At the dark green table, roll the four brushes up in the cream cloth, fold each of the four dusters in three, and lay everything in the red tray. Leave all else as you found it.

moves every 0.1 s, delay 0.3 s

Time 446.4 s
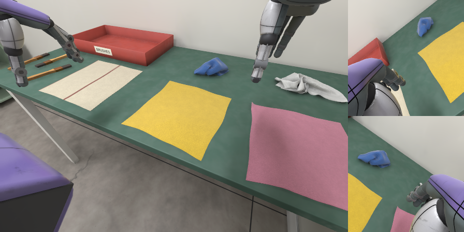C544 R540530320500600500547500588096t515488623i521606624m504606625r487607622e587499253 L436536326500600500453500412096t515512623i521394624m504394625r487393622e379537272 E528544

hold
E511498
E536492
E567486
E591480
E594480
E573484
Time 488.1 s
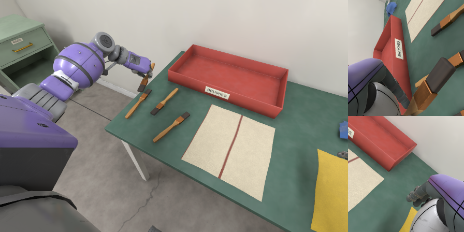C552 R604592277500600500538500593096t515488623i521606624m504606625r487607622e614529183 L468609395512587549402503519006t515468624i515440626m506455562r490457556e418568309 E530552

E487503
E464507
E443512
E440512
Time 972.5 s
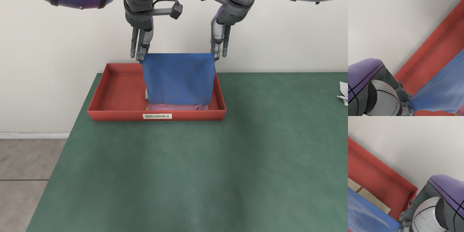C554 R532568358503597477500523597000t514543625i522549625m508551626r487547622e584501293 L474571358472594478500477403000t516452624i523446627m505458623r487453622e428504300 E500554

R500514488493500500500 L499514489492500500500e501503501
R500514489492500500500 L500514489493500500500
R501514490493500500500 L501513489493500500500
R500512491494500500500 L500512490494500500500
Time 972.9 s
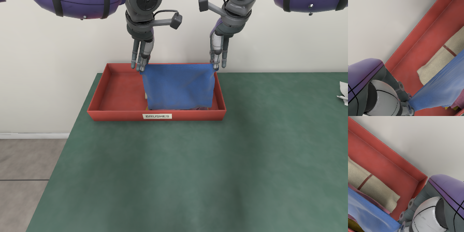C554 R532573353503595469500531595000t514543625i522549625m508551626r487547622e584503294 L474576353472591470500468405000t516452624i523446627m505458623r487453622e427506300 E500554

R500510493495500500500 L500510493496500500500
R500506495497500500500 L500507496497500500500
L500504498
L500501499
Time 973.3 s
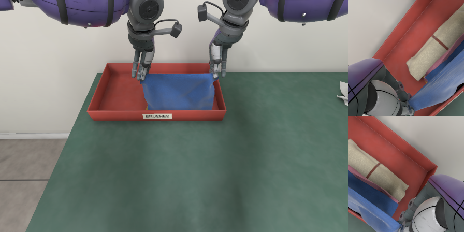C554 R532578348503592460500540592000t514543625i522549625m508551626r487547622e584505294 L474581348472588462500460408000t516452624i523446627m505458623r487453622e428508301 E500554

hold
hold
hold
hold
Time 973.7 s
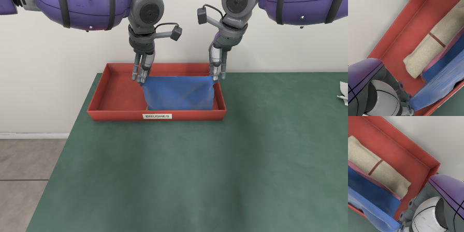C554 R532579347503591458500542591000t514543625i522549625m508551626r487547622e584506295 L474582347472587460500458409000t516452624i523446627m505458623r487453622e428509301 E500554

hold
R500504500500499500500 L500503500
R500507501 L499506501
R500511504502499500500 L499510503502500499500
R500512507503500500500e497502502 L500511506503500499500
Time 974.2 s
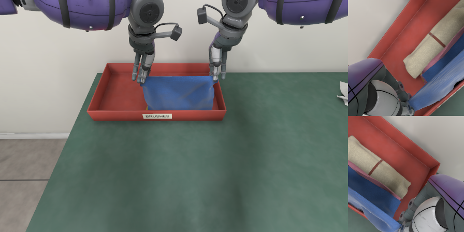C554 R532579347503591458500542591000t514543625i522549625m508551626r487547622e584507295 L474582347472587460500458409000t516452624i523446627m505458623r487453622e428509302 E500554

R500512508504500500500 L500512508504500500500
R500511510504500500500 L500511510504500500500
R501512510504500500500 L500511511504500500500
R501509512504500500500 L500509512503500500500
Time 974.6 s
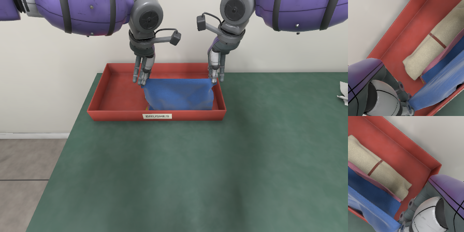C554 R532584350503592461499539592000t514543625i522549625m508551626r487547622e583508296 L474586349473589462500461408000t516452624i523446627m505458623r487453622e428511302 E500554

R500508512503500500500 L500509512503500500500
R500508512503500500500 L499509512503500500500
R500508512503500500500 L499508513504500500500
R500508512504500500500 L500509512504500500500
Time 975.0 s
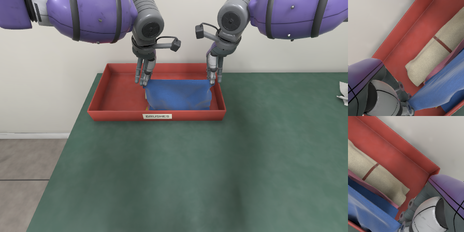C554 R532589354504594466499534594000t514543625i522549625m508551626r487547622e581511297 L474591354473590467500465406000t516453624i523446627m505458623r487453622e430515303 E500554

R500509512504500500500 L500509512504500500500
R500509512504500500500 L500510511503500500500
R500510511503500500500 L499510511503500500500
R500510510503500500500 L500510511504500500500
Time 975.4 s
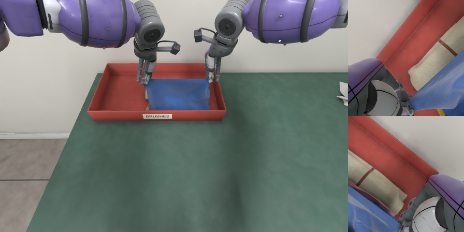C554 R532592359504595470499530595000t514543625i522549625m508551626r487547622e580513299 L474594359473592471500470405000t516453624i523446627m505458623r487453622e431517304 E500554

R500510511504500500500 L500510511504500500500
R500511511504500500500 L500511511504500500500
R500511511504500500500 L500510512504500500500e507505502
R500510511504500500500e494504503 L500510511504500500500
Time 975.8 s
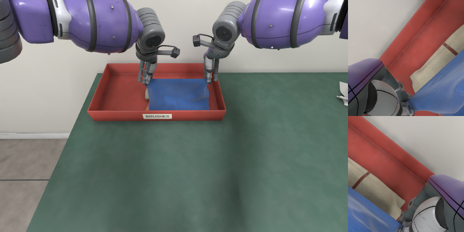C554 R532596364504597475499525597000t514543625i522548625m508551626r487547622e578517300 L474599364473593476500475403000t516453624i523446627m505458623r487453622e434521305 E500554

R500510511504500500500 L500510510504500500500
R500510511504500500500 L500511510504500499500
R500510510503500500500 L500509510503500499500
R500508509503500500500 L500508509503500500500
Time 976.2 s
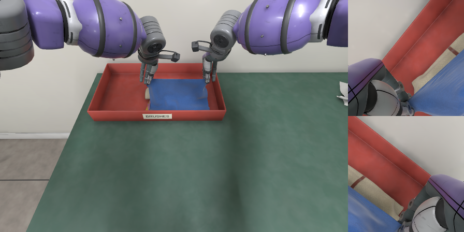C554 R532601369504598480499520598000t514543625i522548625m508551626r487547622e575520302 L474603369472594481500480402000t516453624i523446627m505458623r487453622e437523306 E500554

R500506506 L500506507
R501504504502500500500 L500505504502500500500
R500502502 L500502502
hold
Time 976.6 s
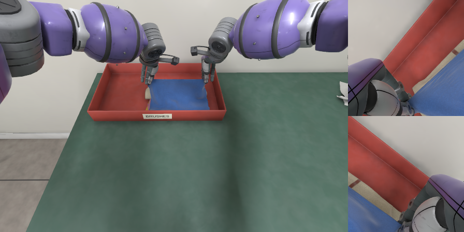C554 R532604373504599484499516599000t514543625i522548625m508551626r487547622e573523303 L474607373473595485500484401000t516453624i523446627m505458623r487453622e438527306 E500554

hold
hold
hold
hold
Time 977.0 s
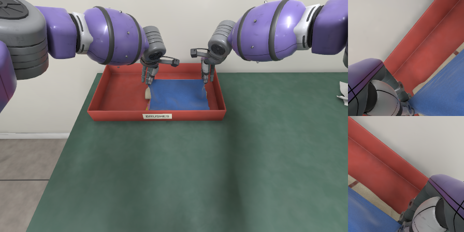C554 R532605374504599486499514599000t514543625i522548625m508551626r487547622e573523303 L474608374473595486500486401000t516453624i523446627m505458623r487453622e439527306 E500554

hold
R500502499501500500500 L499502499501499499500
R500505497502501500500 L499505497502499498500
R501507494503501500500 L499508494503499498500
R501508493503501501500 L500509493503499498500
R501508492502500501500e509507497 L500509492503500499500
R500509490502500500500e509509497 L500508491502500499500
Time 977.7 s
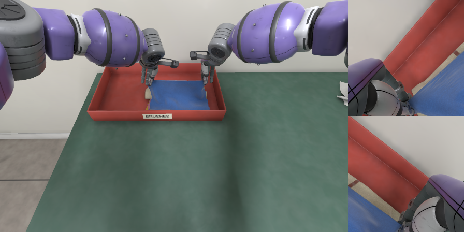C554 R531607373504599487500513599000t514543625i522548625m508551626r487547622e574523302 L474609373475596488501487401000t516453624i523446627m505458623r487453622e437527306 E500554

R500508490 L500507491
R500507491501500500500 L500507491501500500500
R500507491501500500500 L499507491
R500508490 L500507491501500500500e499499500
